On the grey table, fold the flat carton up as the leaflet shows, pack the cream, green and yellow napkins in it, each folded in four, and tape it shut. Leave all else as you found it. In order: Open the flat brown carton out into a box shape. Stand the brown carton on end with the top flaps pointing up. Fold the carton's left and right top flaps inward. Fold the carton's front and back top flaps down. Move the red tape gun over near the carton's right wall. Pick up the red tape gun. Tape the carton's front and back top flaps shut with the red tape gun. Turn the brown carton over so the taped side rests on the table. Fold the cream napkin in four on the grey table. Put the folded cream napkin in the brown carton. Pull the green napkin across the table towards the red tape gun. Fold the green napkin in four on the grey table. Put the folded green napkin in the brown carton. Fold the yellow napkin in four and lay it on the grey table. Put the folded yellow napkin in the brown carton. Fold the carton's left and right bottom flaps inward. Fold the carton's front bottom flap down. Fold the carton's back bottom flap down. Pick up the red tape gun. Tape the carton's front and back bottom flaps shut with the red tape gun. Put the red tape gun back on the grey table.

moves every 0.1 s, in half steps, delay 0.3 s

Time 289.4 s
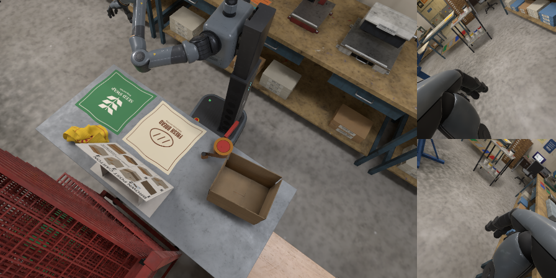C565 R427754636500600500410500544096t517487622i529607623m506607624r482607621e530737646 L387753555500600500589500455096t517513622i529394623m506393625r482393621e435736458

B500500577
B500500580
B500500583
R501498498 B500500584
B500500586
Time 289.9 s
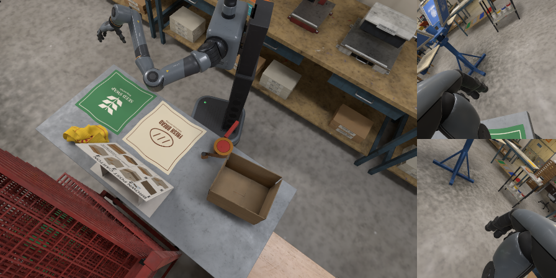C565 R400754599500600500402500518096t517487622i529607623m506607624r482607621e495737636 L383754510500600500598500481096t517513622i529394623m506393625r482393621e456736429

R501500498 B500500586
L501498498500498500500 B500500587
B500500587
B500500586
L502500501 B500500584
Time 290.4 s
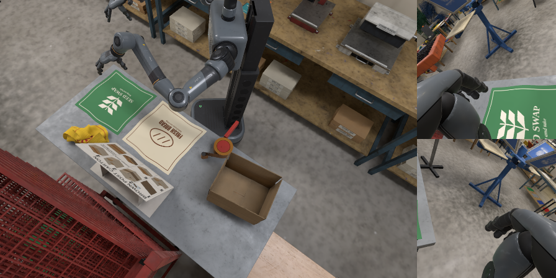C565 R382754548500600500401500487096t517487622i529607623m506607624r482607621e461737613 L394754459500600500599500513096t517513622i529394623m506393625r482393621e489736405

B500500582
B500500580
B500500578
B500500574
B500500571
